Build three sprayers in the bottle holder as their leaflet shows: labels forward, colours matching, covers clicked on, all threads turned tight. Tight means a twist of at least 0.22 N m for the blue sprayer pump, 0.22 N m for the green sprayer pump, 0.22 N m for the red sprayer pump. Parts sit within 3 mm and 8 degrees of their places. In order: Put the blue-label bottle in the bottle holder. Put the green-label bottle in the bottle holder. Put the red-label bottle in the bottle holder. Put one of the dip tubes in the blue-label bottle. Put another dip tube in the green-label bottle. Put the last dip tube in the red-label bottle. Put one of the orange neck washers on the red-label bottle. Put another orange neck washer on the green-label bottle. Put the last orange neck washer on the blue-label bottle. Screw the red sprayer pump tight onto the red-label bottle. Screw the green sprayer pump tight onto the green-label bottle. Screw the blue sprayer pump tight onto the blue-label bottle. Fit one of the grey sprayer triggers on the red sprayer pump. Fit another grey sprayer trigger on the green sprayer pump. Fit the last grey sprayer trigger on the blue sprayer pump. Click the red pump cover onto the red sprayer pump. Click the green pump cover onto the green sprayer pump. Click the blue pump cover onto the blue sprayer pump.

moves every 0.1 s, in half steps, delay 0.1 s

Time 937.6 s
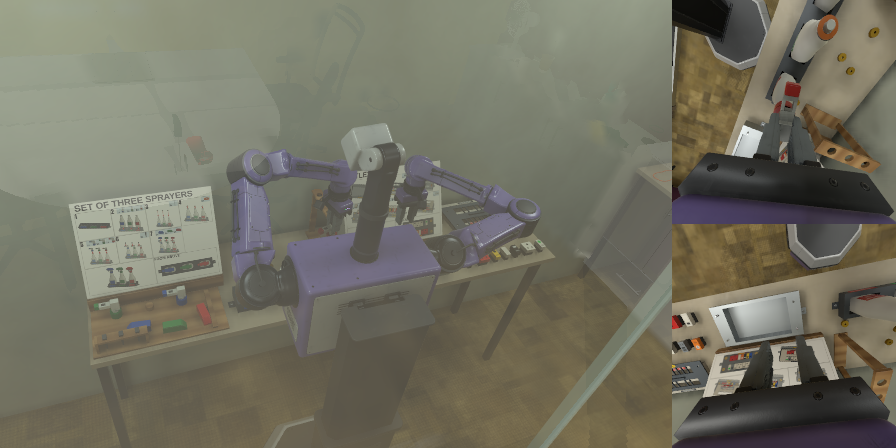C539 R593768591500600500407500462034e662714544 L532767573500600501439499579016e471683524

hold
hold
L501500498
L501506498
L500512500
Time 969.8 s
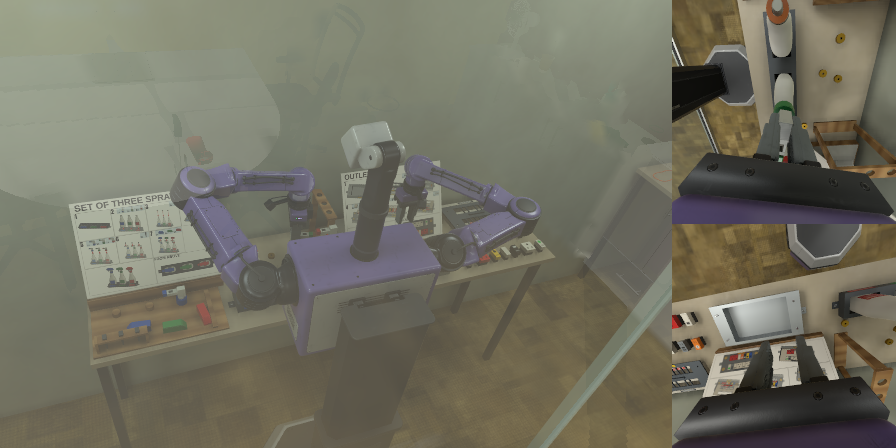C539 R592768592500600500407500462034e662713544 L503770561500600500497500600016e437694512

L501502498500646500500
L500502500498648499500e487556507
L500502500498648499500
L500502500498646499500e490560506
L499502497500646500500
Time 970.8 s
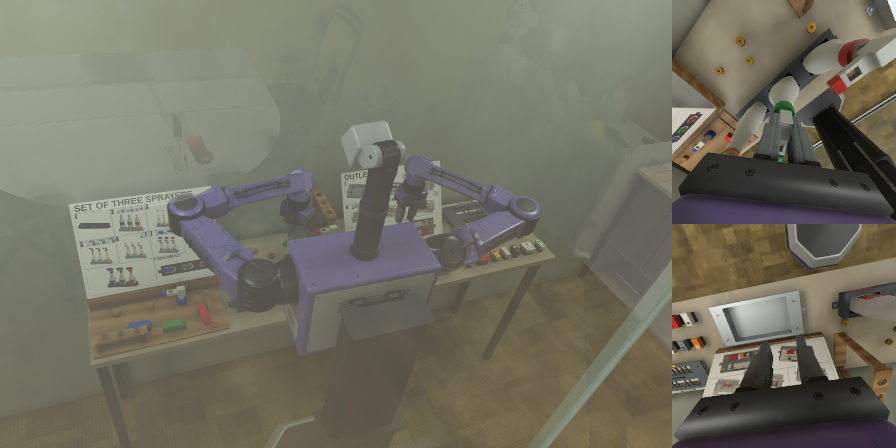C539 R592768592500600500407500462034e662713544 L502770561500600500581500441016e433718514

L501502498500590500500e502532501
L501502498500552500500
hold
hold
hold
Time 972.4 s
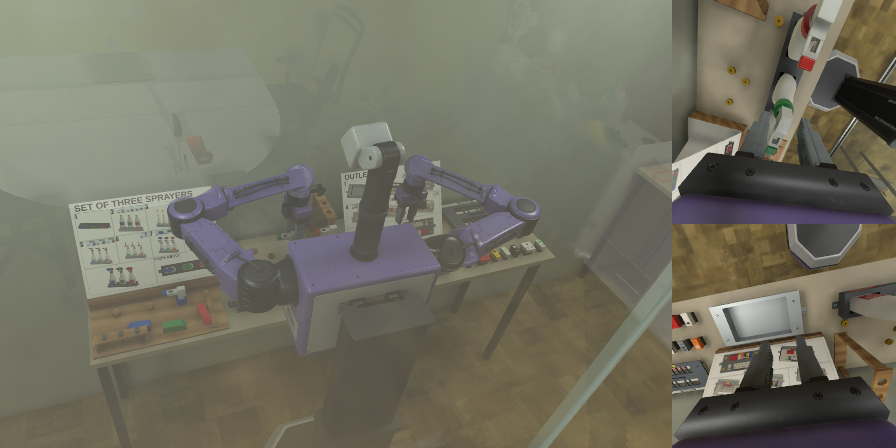C539 R592768592500600500407500462034e662714544 L502766561500600500557500418040e433718514

L500496500500366500500
L500500500500364500500e502448492
L500500500500364500500
L500500500500364500500e506454492
L500498500500364500500
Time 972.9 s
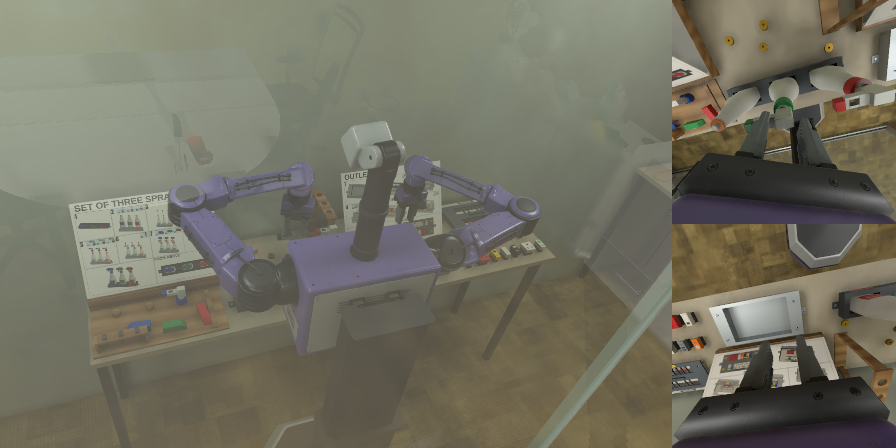C539 R592768592500600500407500462034e662713544 L502765561500600500600500503040e434707513

L500498500500362500500e509452491
L500498500500362500500
L498500499500362500500e514452491
L500500500500364500500
L500500500500364500500e519452490
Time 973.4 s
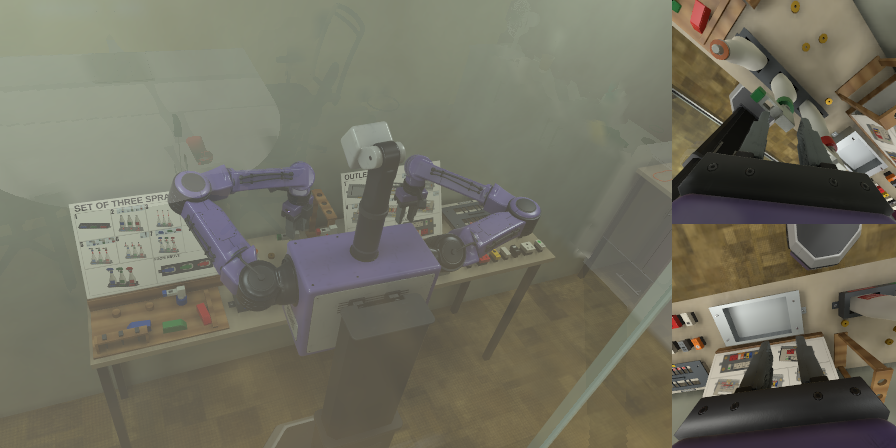C539 R592768592500600500407500462034e662713544 L502765561500600500548500588040e436695511

L500500500500364500500
L500500500500364500500e526450489
L500498500500364500500
L500498500500362500500e532448487
L500498500500362500500
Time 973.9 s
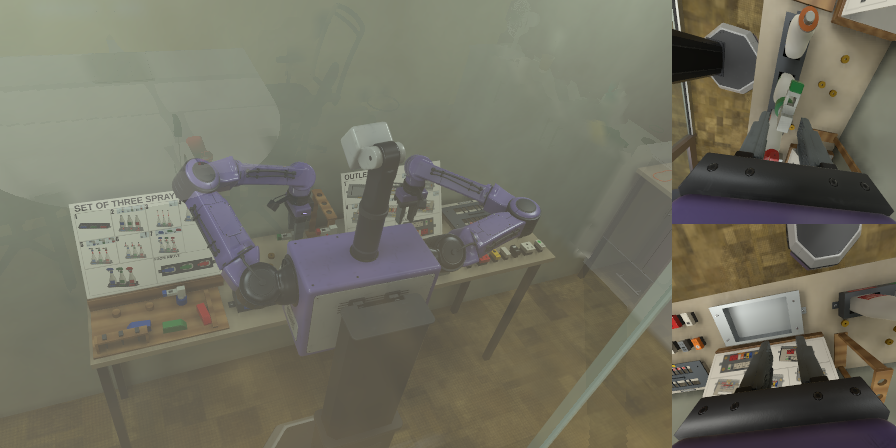C539 R592768592500600500407500462034e662713544 L502765561500600500449500586040e442684509

L499500497500364500500e539450487
L498500499500364500500
L501500498500364500500e549450485
L500500500500362500500
L500498500500364500500e559452484
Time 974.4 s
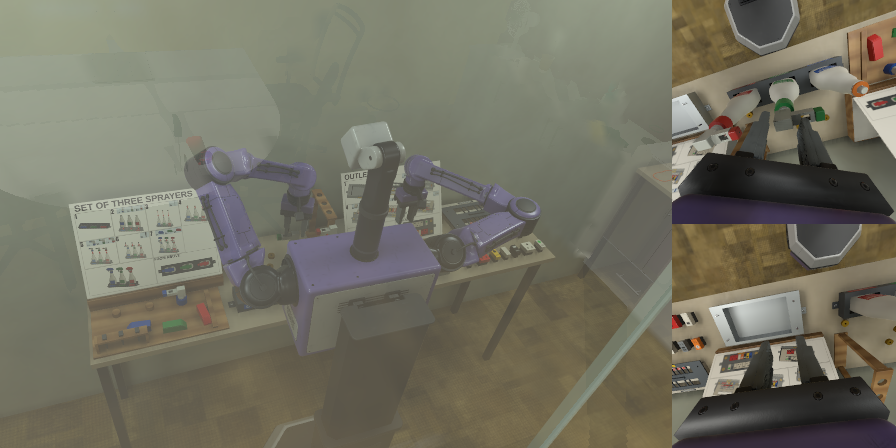C539 R592768592500600500407500462034e662713544 L502765561500600500400500499040e451672506

L500498500500364500500
L500498500500364500500e566458483
L500500500500364500500
L500502500500364500500e569468485
L500510500500372500500
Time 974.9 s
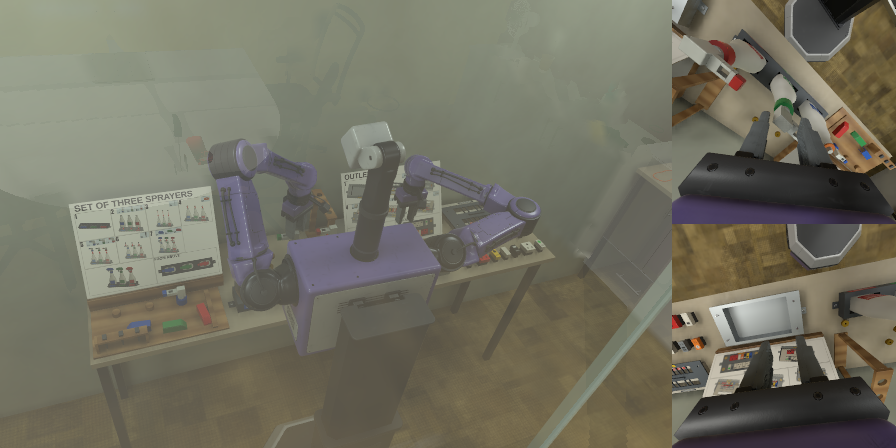C539 R592768592500600500407500462034e662713544 L503765561500600500450500413040e466662503

L498520499500386500500
L498528499500414500500
L498528499500444500500
L500518500500472500500
L500508500500488500460
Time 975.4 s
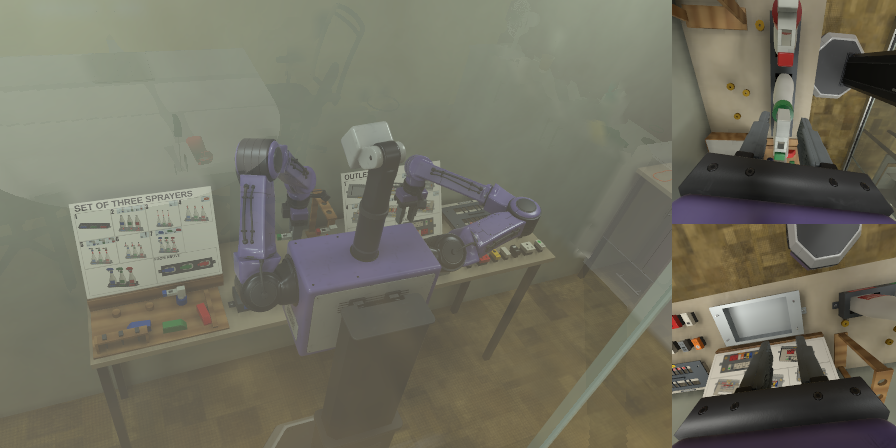C539 R593768592500600500407500462034e662713544 L502769561500600500527500404040e479659502

hold
hold
hold
hold
hold
L500500500500524500500e481504501
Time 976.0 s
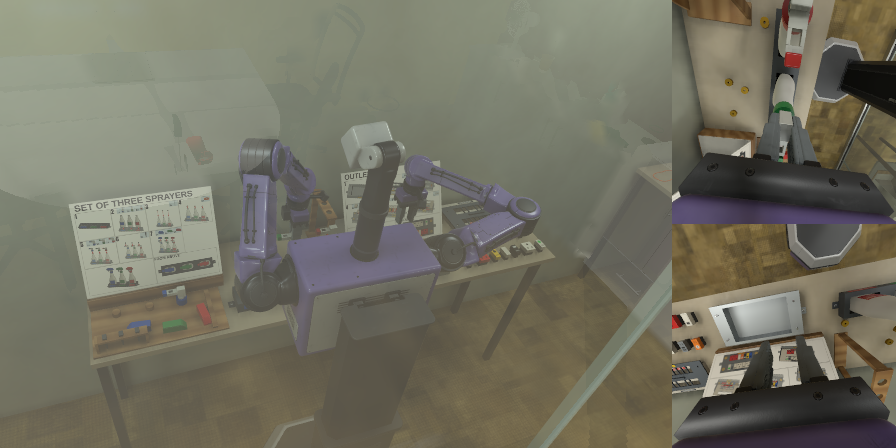C539 R592768592500600500407500462034e662713544 L502770561500600500532500405016e480659502

L500500500500550500500
L498500499500588500500
L498500499500614500500e434520513
L498500499501632498500
L500500500501638498500e418534518
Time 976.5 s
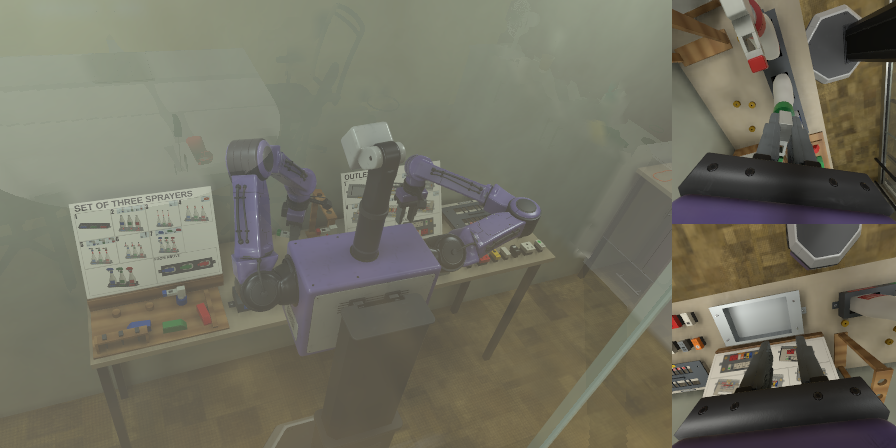C539 R593768592500600500407500462034e662713544 L502770561500600500478500402016e473661504

L500500500501640498500
L502500501500640500500e425546517
L500502500500640500500
L500502500500640500500
L499500502498642499500e438554515
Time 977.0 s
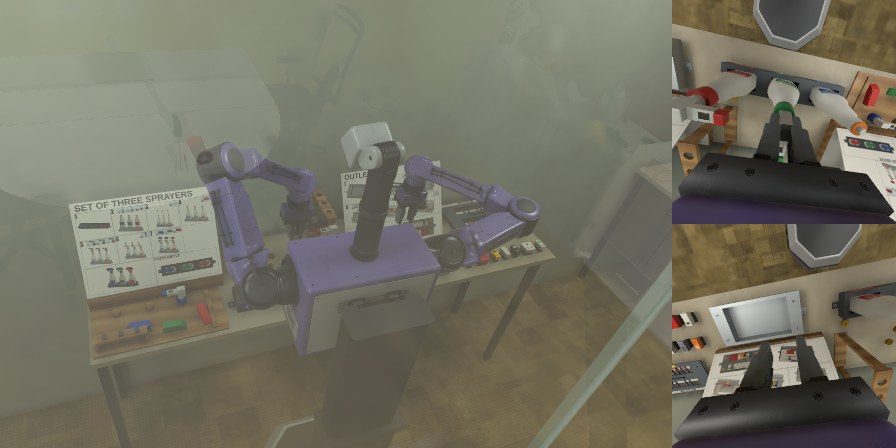C539 R592768592500600500407500462034e662713544 L502771561500600500404500471016e457670507

L500500500498642499500
L500500500498642499500e445560514
L500502500498640499500
L500502500498640499500e456560511
L501500498498640499500
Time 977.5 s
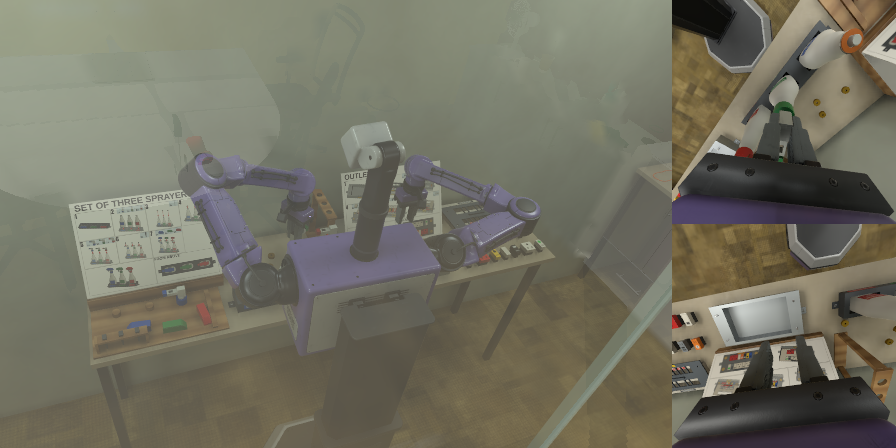C539 R592768592500600500407500462034e662713544 L502771561499600500429500571016e445682510

L501500498499642497500e464560508
L501500498498642499500
L501502498498642499500e473558508
L501502498498640499500
L501502498498640499500e478558507
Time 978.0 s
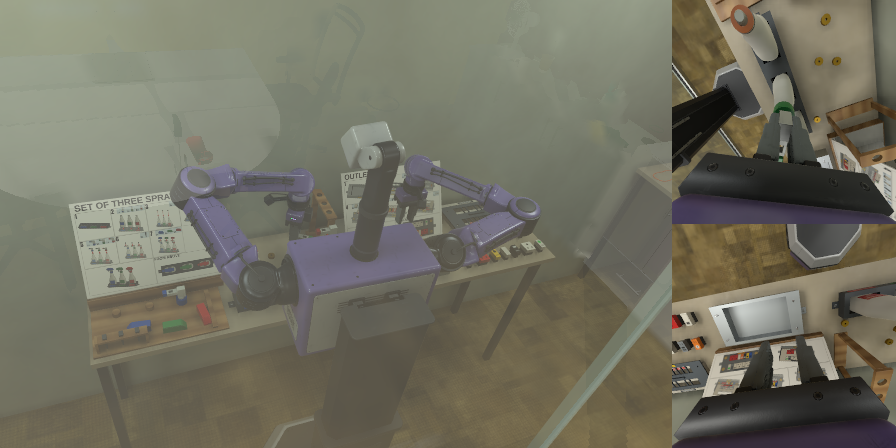C539 R592768592500600500407500462034e662713544 L502771561499600500528500596016e438693512

L501500498498642499500
L501502498498642499500
L501502498499642497500e486552504
L501502498499640497500
L500500500498640499500e489556503
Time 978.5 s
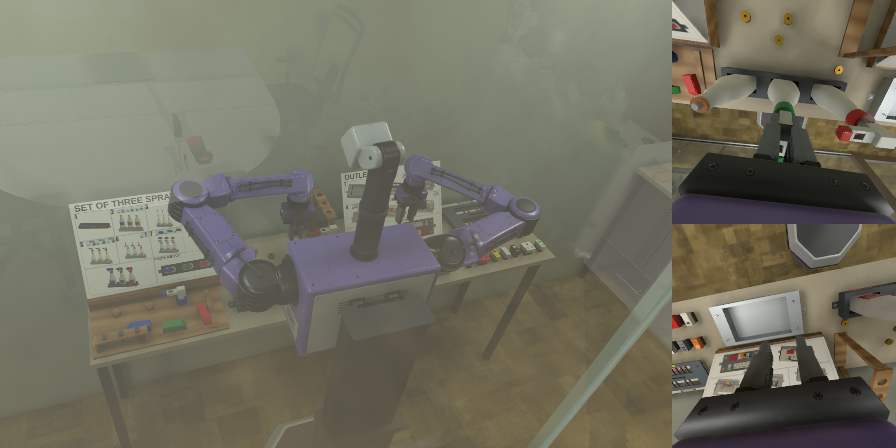C539 R592768592500600500407500462034e662713544 L502771561499600500598501521016e435704513

L500500500498642499500
L500500500498640499500e495556504
L500500500498630499500
L501502498500612500500
L501502498501584498500
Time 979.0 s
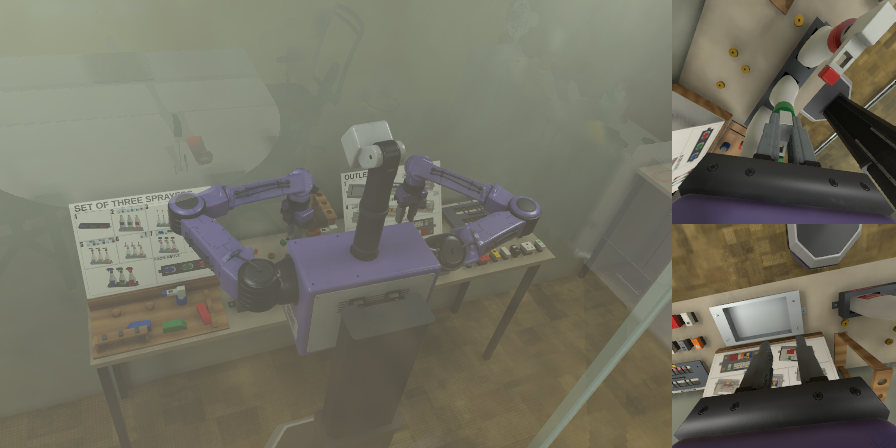C539 R592768592500600500407500462034e662713544 L502771561500600500568500427016e433716514

L501500498500558500500
L500500500500542500500e499520502
L500500500500536500500
L500500500500534500500
L500500500500530500500
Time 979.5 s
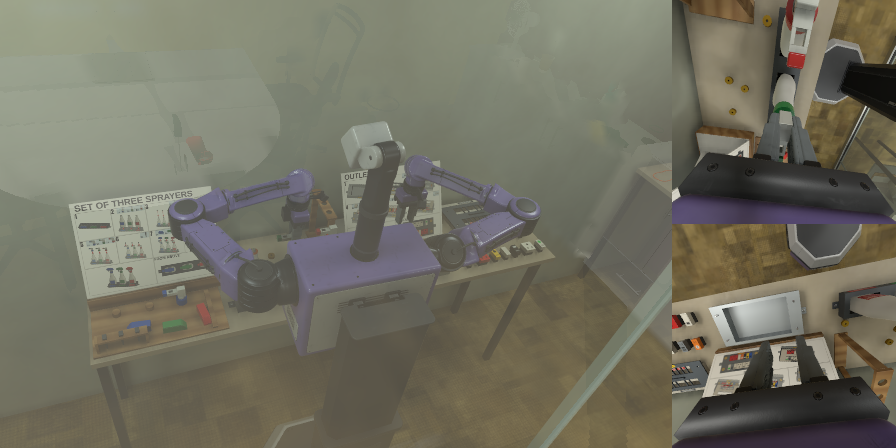C539 R592768592500600500407500462034e662713544 L502771561500600500533500405016e433720514

L500500500500522500500
hold
L500500500500498500500
hold
hold
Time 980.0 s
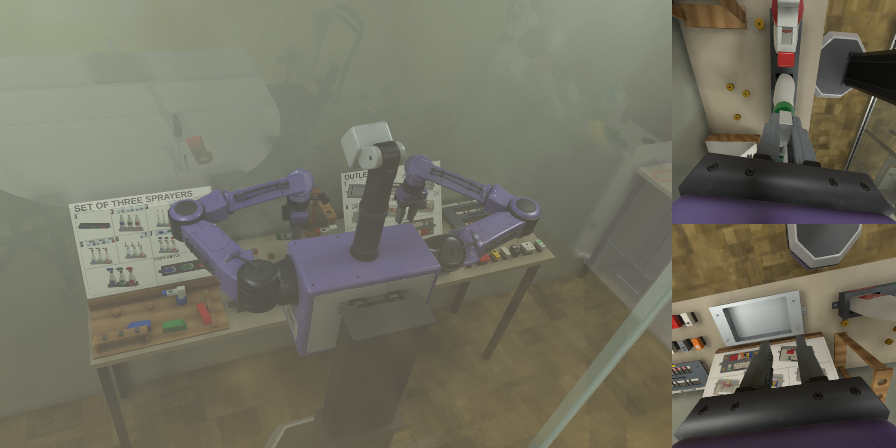C539 R592768592500600500407500462034e662713544 L502771561500600500524500403016e433721514

hold
hold
L500500500500492500500
L500500500500484500500
L500498500500478500500
L500498500500478500500
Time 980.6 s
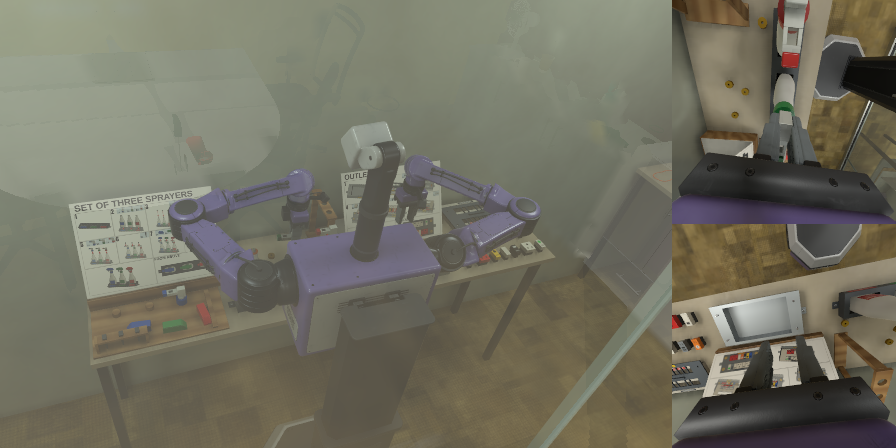C539 R592768592500600500407500462034e662713544 L502771561500600500530500405016e433721514

hold
hold
hold
L498500499500500500518
hold
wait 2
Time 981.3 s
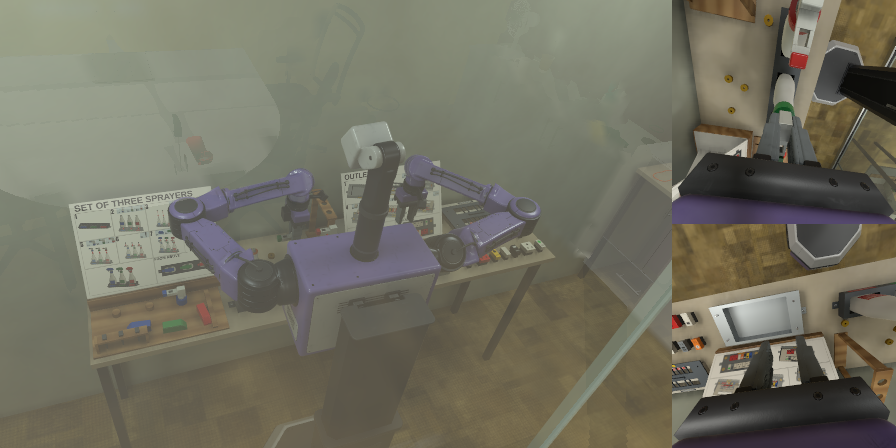C539 R592768592500600500407500462034e662713544 L502771561500600500537500407016e433719514

hold
hold
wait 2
L500478500
L500454500500498500500
L495418497502486501500e500452496
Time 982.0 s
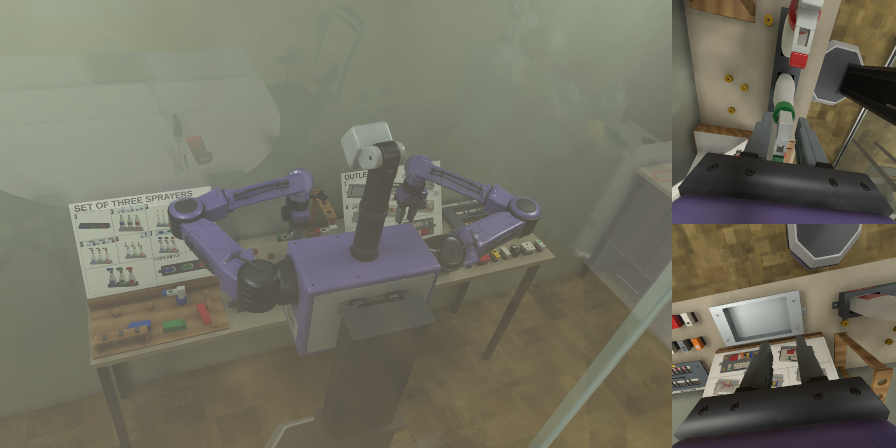C539 R592768592500600500407500462034e662713544 L502770561500600499537500407034e433719514

L487404495500468500500e496438486
L466426491500430500500
L446468487500392500500
L432508482500366500500e464462445
L430526483500358500500e461476441
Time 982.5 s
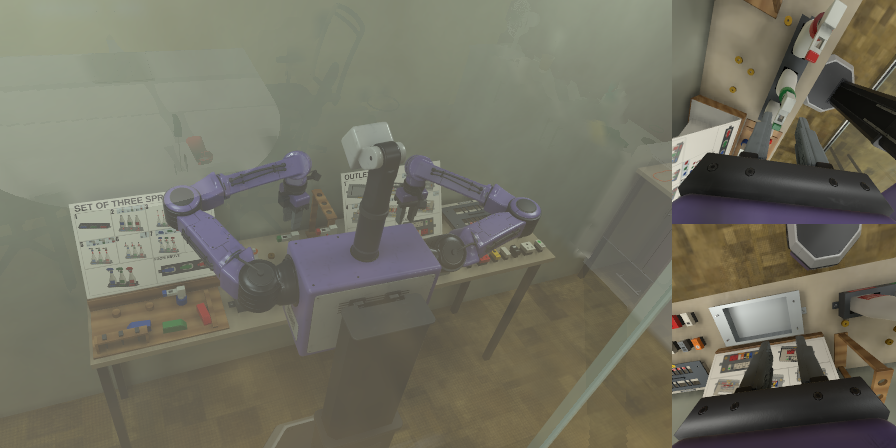C539 R593768592500600500407500462034e662714544 L498755560500600500567500426034e431707510

L430532483500356500500e465484443
L432534484500356500500e466486441
L432536482500356500500e471488444
L432538482500358500500e473492445
L431540481500358500500e476494447
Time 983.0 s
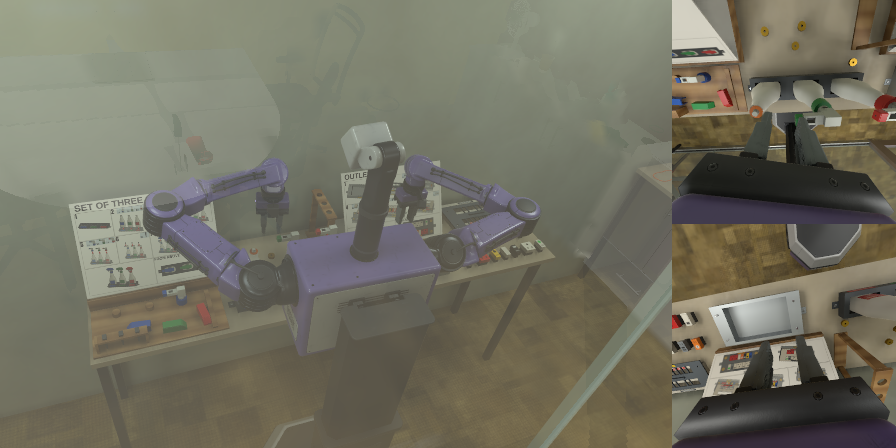C539 R592768592500600500407500462034e662713544 L482762556500600500597500526034e423703497

L430540483500358500500e476498447
L430542483500356500500e481500451
L431544481500356500500e482504452
L431546481500356500500e484504453
L432548482500358500500e486510458
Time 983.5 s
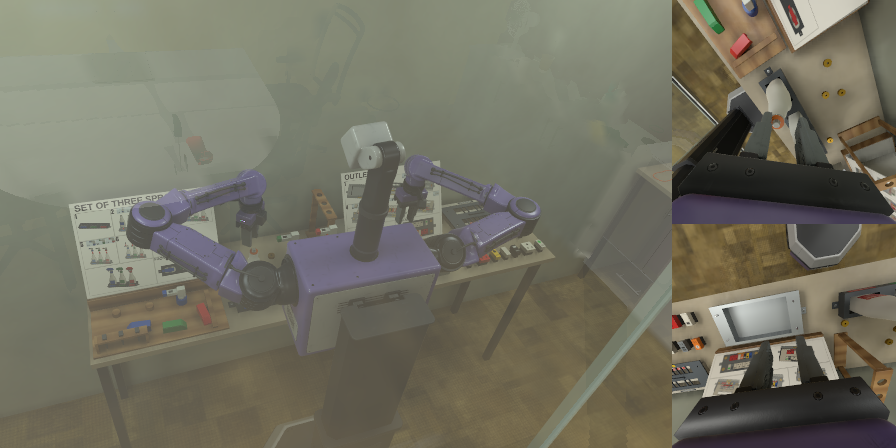C539 R592768592500600500407500462034e662713544 L467771552500600501522499598034e418702485

L432550482500358500500e488510462
L432550484500356500500e488512462
L430552483500356500500e491512466
L430552483500356500500e492514468
L431552481500358500500e492516468
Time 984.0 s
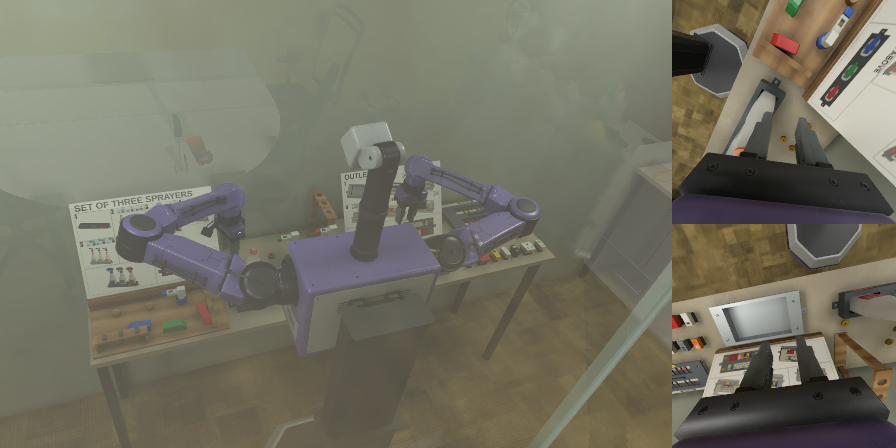C539 R592768592500600500407500462034e662713544 L452782549500600501424500565034e415705476

L431552481500356500500e493516471
L431552481500356500500e493516474
L431552481500356500500e496512478
L432552482500358500500e496516482
L432552482500358500500e497514485
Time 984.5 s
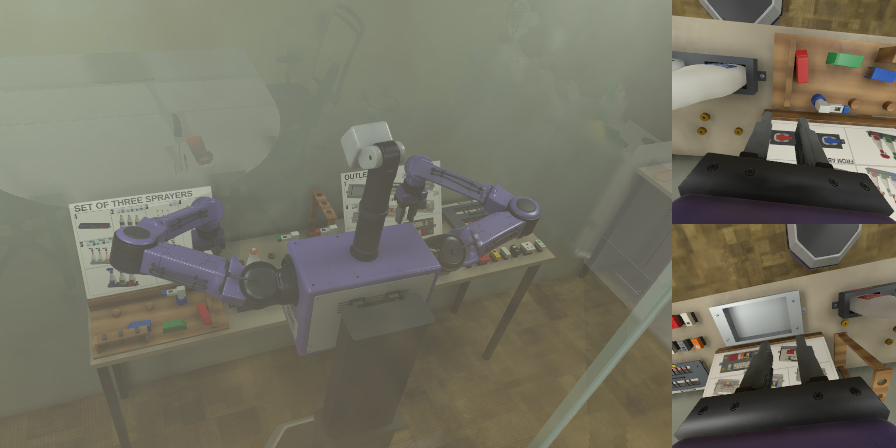C539 R592768592500600500407500462034e662713544 L437794545500600500408500462034e413708470

L432550484500358500500e496516486
L431552481500358500500
L436548484500366500500
L442544485502378501500
L454532489502404501500
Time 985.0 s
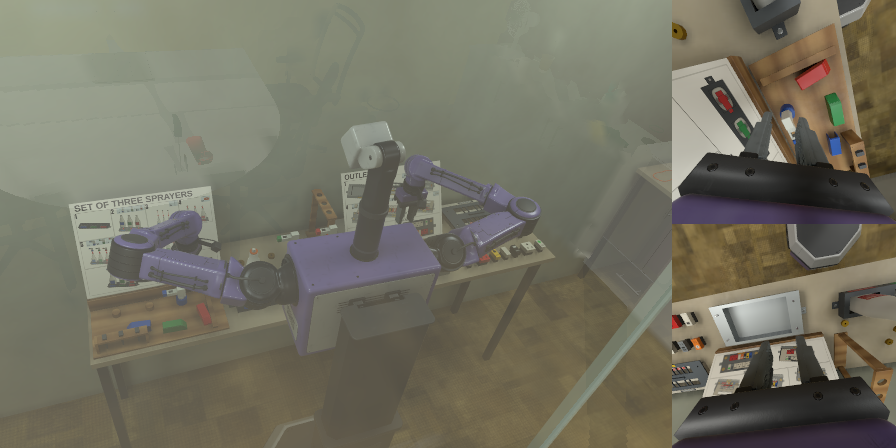C539 R592768592500600500407500462034e662713544 L422805541500600500489500401034e413711467

L468522492502432501500
L482510495500464500500
L494504499
hold
hold
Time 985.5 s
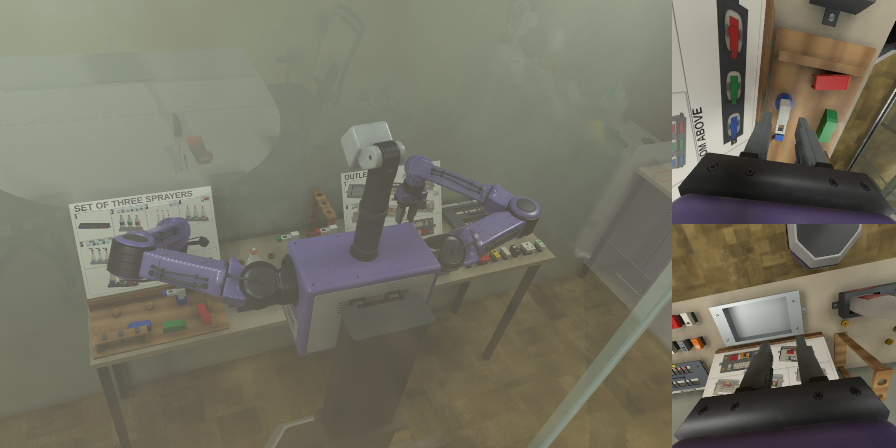C539 R592768592500600500407500462034e662713544 L415810539500600500538500407034e413711468

L502516501e500506504
L502532501500500500500e500512513
L502546501
L502548501
L500546500
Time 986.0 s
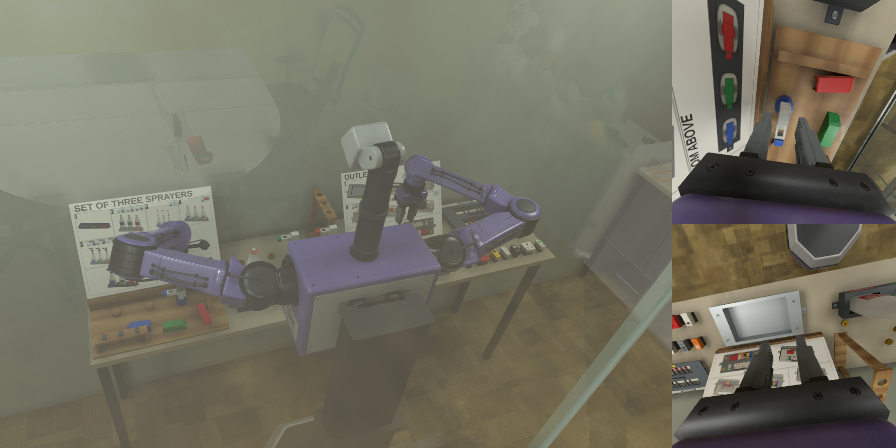C539 R592768592500600500407500462034e662713544 L415814539500600500538500407034e413712470

L500540500
L498526499
hold
hold
hold
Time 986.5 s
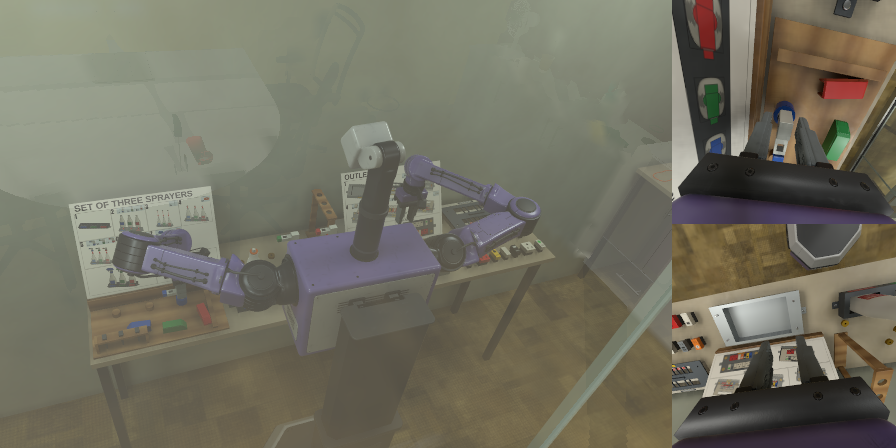C539 R592768592500600500407500462034e662713544 L415822539500600500538500407034e413714475

L500500500500500500466
hold
hold
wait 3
L500480500
L503454499
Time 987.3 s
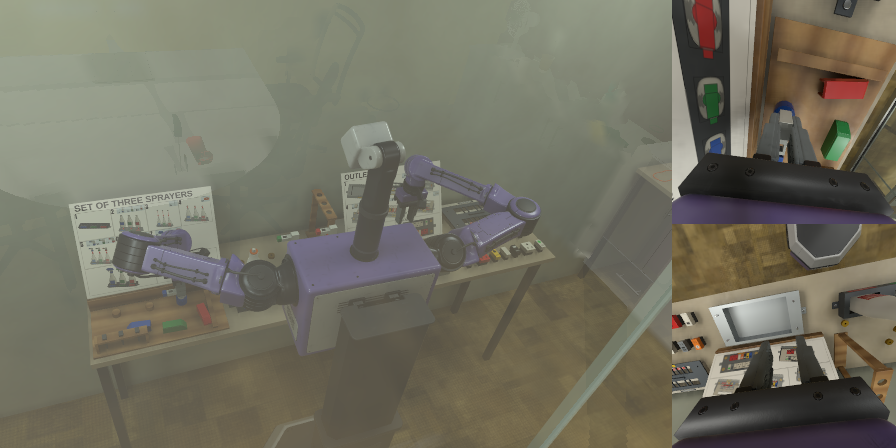C539 R592768592500600500407500462034e662713544 L415822539500600500538500407016e413714475

L511416501500498500500e497484455
L524392501500496500500
L553382508500492500500
L580386511500488500500
L601394515498486499500
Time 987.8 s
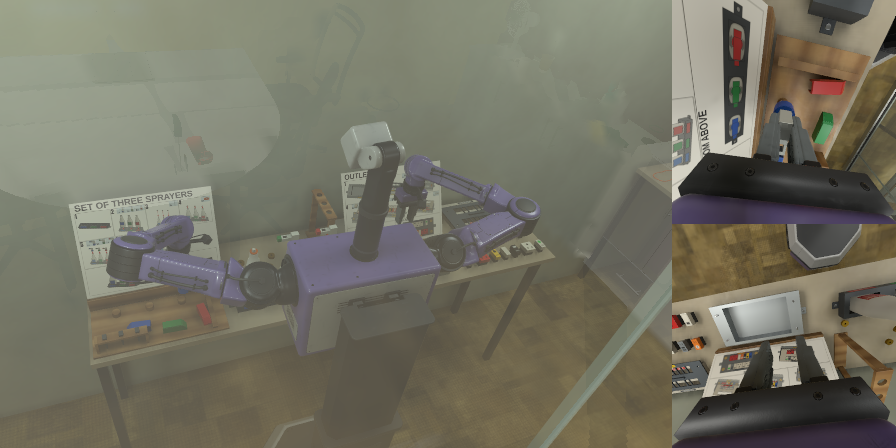C539 R592768592500600500407500462034e662713544 L419805540500600501540501408016e413710466

L609396517498486499500
L610396515498486499500e515446524
L612396514498486499500e523430533
L612396514498484499500e549386544
L611398513498484499500e581346552
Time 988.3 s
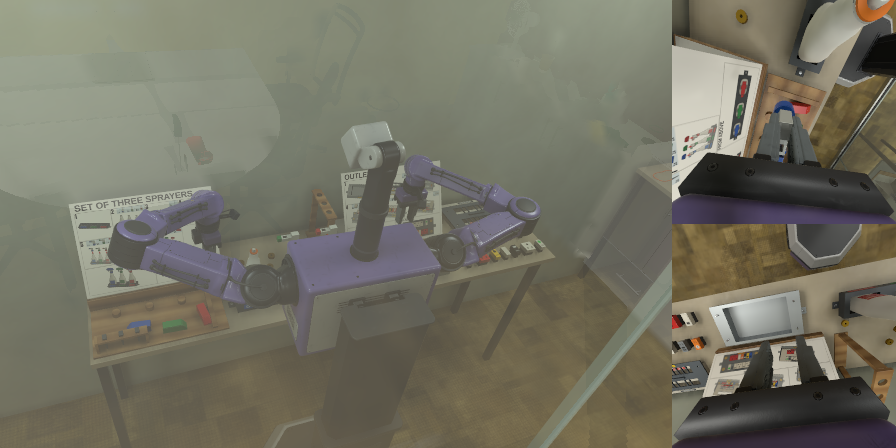C539 R592768592500600500407500462034e662713544 L441782543500600501549501413016e415699468

L608402514500484500500e607336546
L603412514500484500500e615358536
L589438511500486500500e602396529
L568464509499490497500e580432524
L540486505499494497500
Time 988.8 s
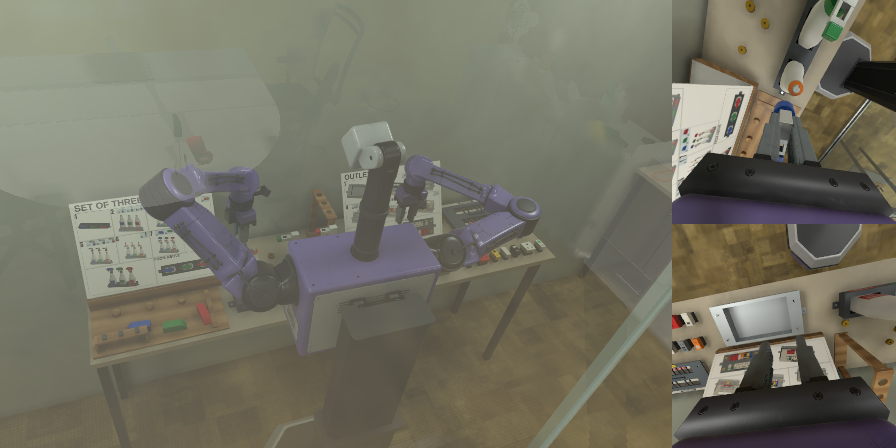C539 R593768592500600500407500462034e661713544 L464762546499600501559501419016e436669477

hold
hold
L500500500
hold
L502502501
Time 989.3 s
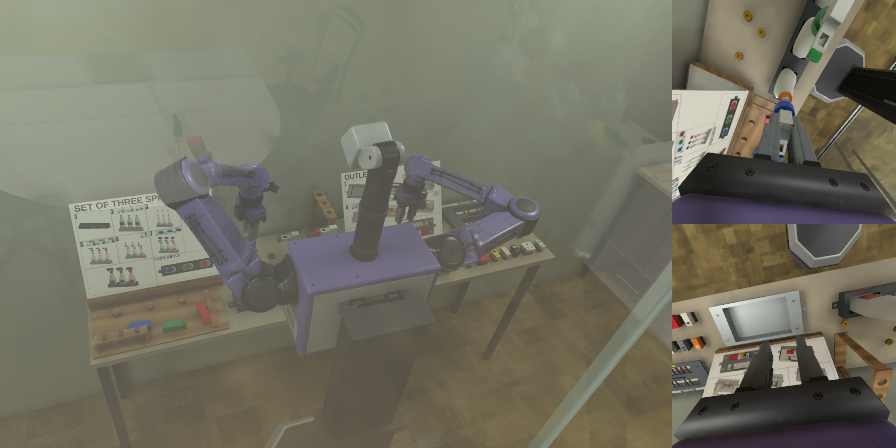C539 R592768592500600500407500462034e662713544 L469761547500600500561500421016e441664479

L510506507500498500500
L516510513500496500500e524490524
L516512513e530486525
L510514510500496500500e528486519
L504512505e520492513
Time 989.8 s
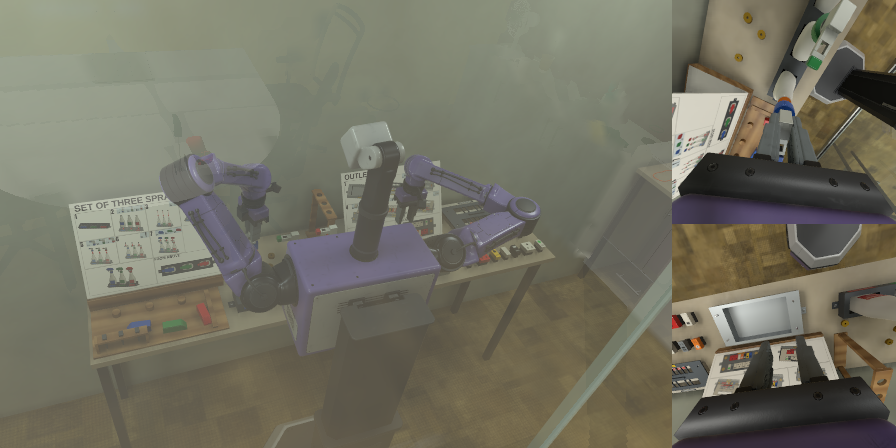C539 R592768592500600500407500462034e662713544 L471762549500600500562500422016e445663482

L502512501e518492509
L500512500e517492507
L500514500e519492508
L500518500e518494509
L500520500e518494514
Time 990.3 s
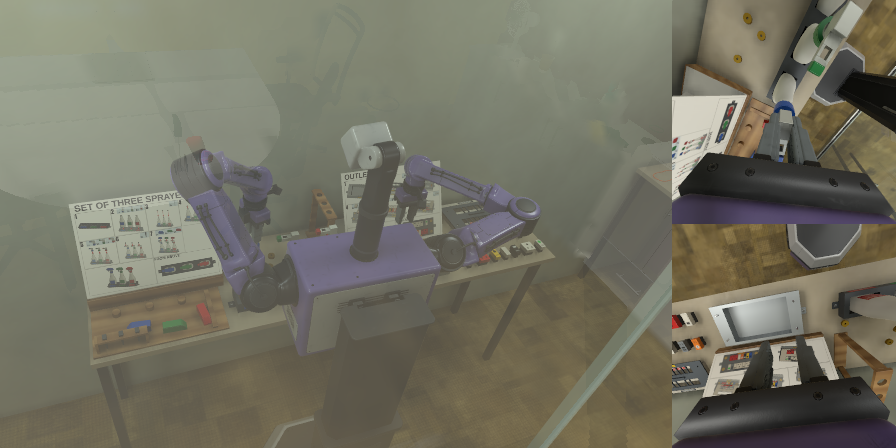C539 R592768592500600500407500462034e662713544 L472765549500600500563500423016e449661485

L501522498e517496516
L498522499e517496516
hold
L500506500
hold
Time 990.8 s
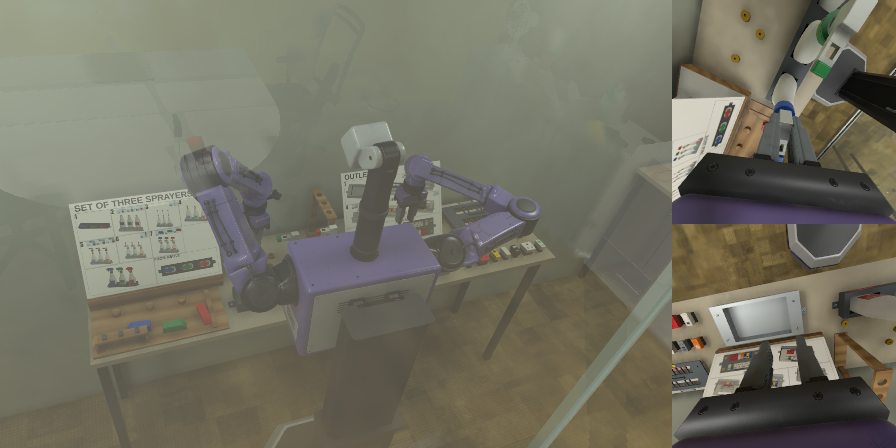C539 R592768592500600500407500462034e662713544 L472769549500600500563500423016e452660488

hold
L500502500500522500500e504498500
L500502500500548500500
L500502500500586500500
L500502500500612500500e433538494
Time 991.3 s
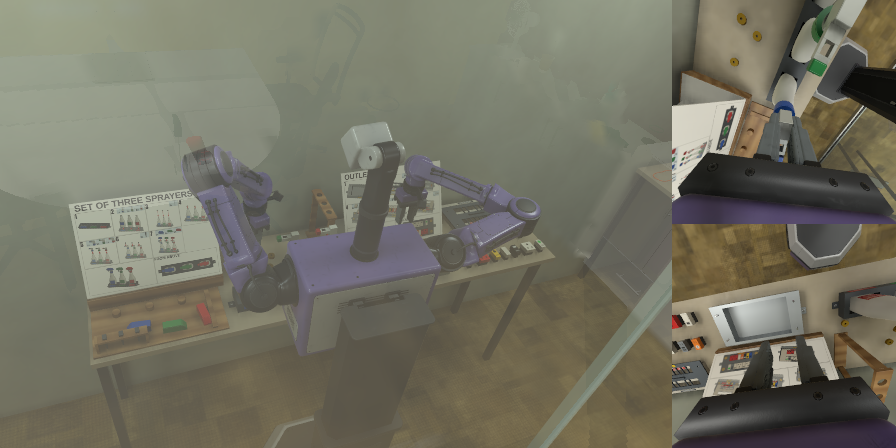C539 R592768592500600500407500462034e662713544 L472769549500600500554500416016e453660488

L497502501500632500500
L497502501500638500500e418558493
L497502501500640500500
L500502500500640500500
L500502500500640500500
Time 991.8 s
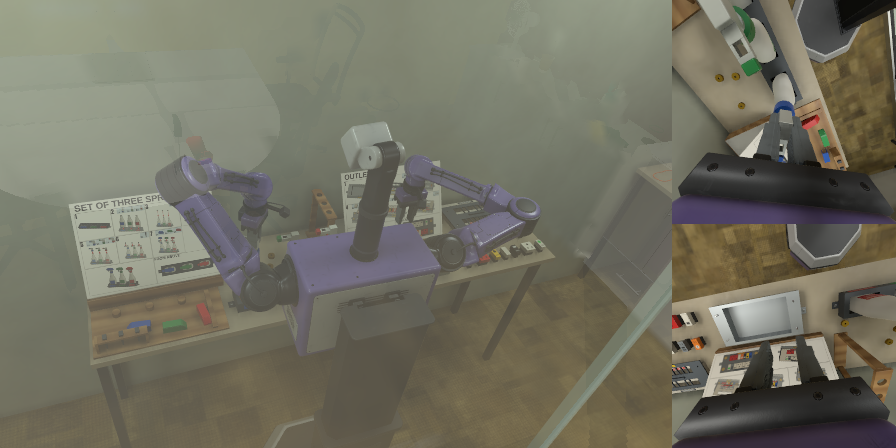C539 R592768592500600500407500462034e662713544 L472770549500600500464500407016e438670487

L500502500500640500500
L500502500500640500500e456552497
L500502500500640500500
L500502500500638500500e462554500
L500502500500638500500
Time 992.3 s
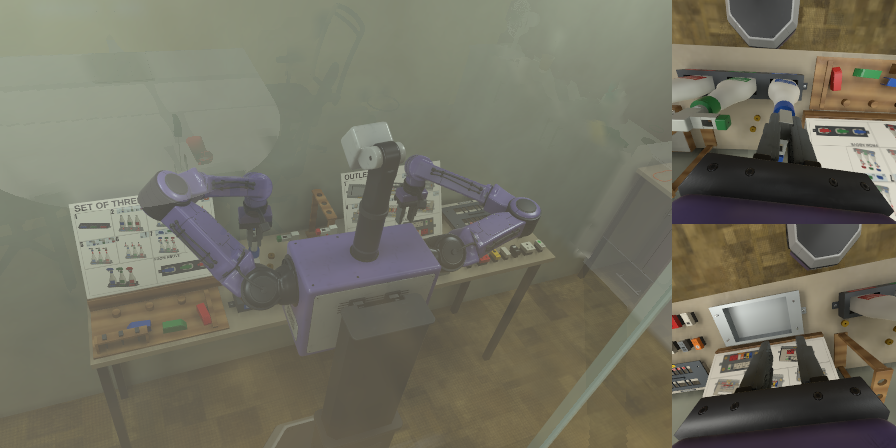C539 R592768592500600500407500462034e662713544 L472770549500600500401500486016e428680486

L500502500500640500500e470550500
L500502500500640500500
L500502500500640500500
L500502500500640500500e481542501
L502502501500640500500
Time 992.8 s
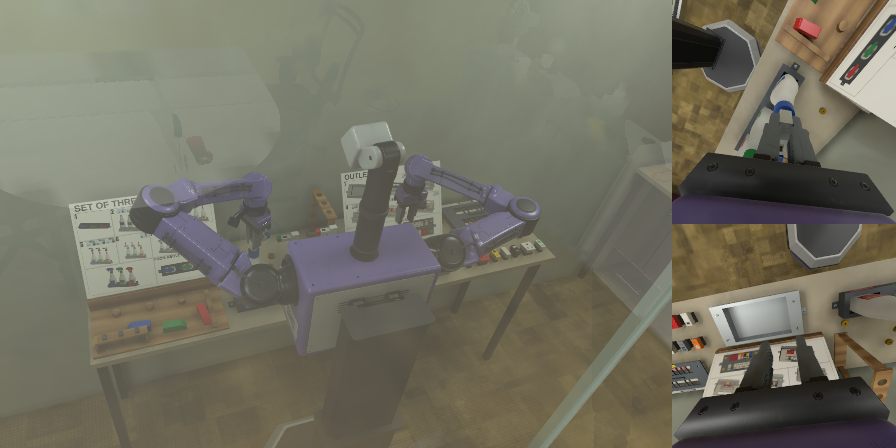C539 R592768592500600500407500462034e662713544 L472770549500600500439500579016e422690486

L502502501502640501500
L500502500500640500500e485538499
L500502500500640500500
L500502500500640500500
L500502500500640500500e488534498
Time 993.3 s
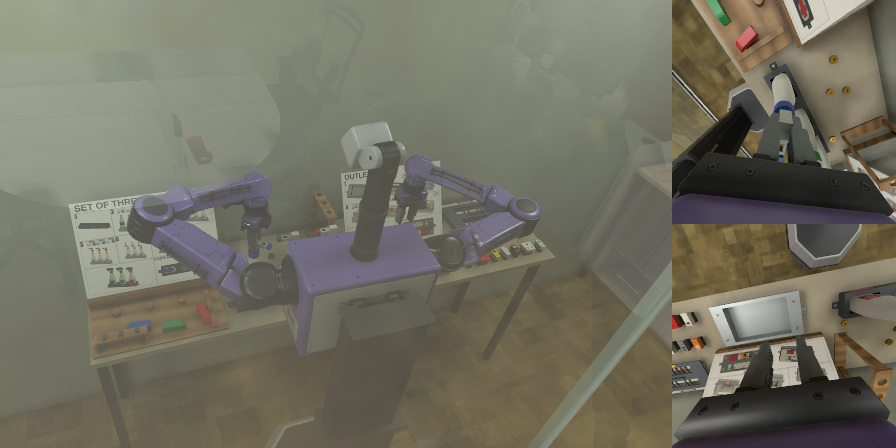C539 R593768592500600500407500462034e662713544 L472770549500600500540500592016e419699486

L500502500503640499500
L500502500501640498500
L500502500500640500500e493530501
L502502501500640500500
L502502501500638500500
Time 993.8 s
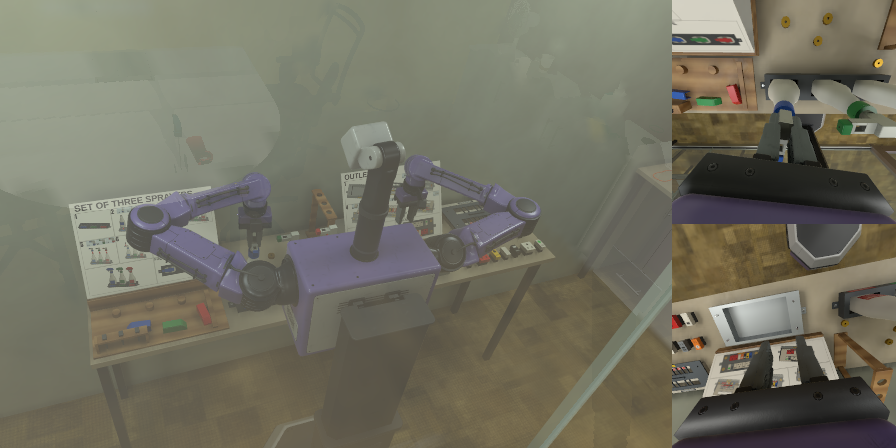C539 R592768592500600500407500462034e662713544 L472770549500600500600500510016e417705486

L500502500501634498500e496532500
L500502500501610498500
L500502500501582498500e495530497
L500502500500548500500
hold
